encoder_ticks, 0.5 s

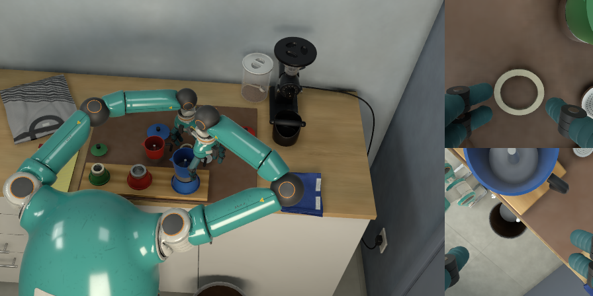R joints 130 93 -65 128 -55 103 -80, 347 -241 201, 0 0 -100, 87 -50 0, 90, tips 0 -54 146, 12 53 146, -12 53 146. L joints 130 16 -90 54 -71 85 -42, 544 -119 42, -1 0 -100, -27 -96 0, 47, tips 0 33 145, 12 -31 146, -12 -31 147. Torso joints 381. Base. Camera -628 -481 1551, 61 12 -78, 24 -97 4
3532,3105,1303,3504,1423,3216,1137,90,0,-54,146,12,53,146,-12,53,146,3532,2226,1021,2660,1246,3011,1574,47,0,33,145,12,-31,146,-12,-31,147,381,0,0,2048

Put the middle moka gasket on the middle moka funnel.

3532,3105,1303,3505,1423,3216,1137,90,0,-54,146,12,54,146,-12,54,146,3517,2224,1015,2668,1236,2994,1579,47,0,32,145,12,-31,146,-12,-32,147,381,0,0,2048
